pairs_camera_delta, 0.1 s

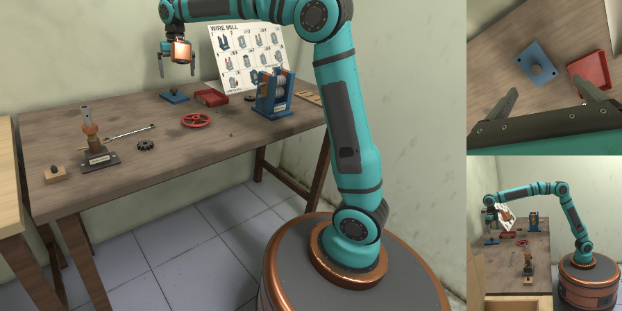R -223 -327 1099, -5 83 55, 93 -16 32, 110. Base. Camera 1257, 4 -83 -55

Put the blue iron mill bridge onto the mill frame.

position x=-25 y=+24 z=+25 rotation rx=+0.6 ry=-13.3 rz=-8.9 | base forward=+0 left=+0 turn_left=+0.0
